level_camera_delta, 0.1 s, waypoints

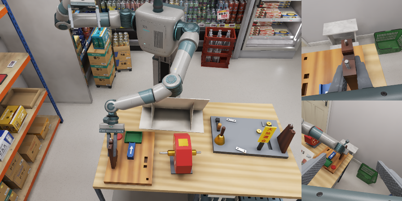R -363 606 1140, 18 51 -84, -93 -20 -32, 128. L -239 1086 654, -4 72 -69, -100 0 6, 18. Base. Camera 1216, -2 72 69, 100 3 0

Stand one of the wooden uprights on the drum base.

R501500499500500500500 L500509500500501500482 B500500500
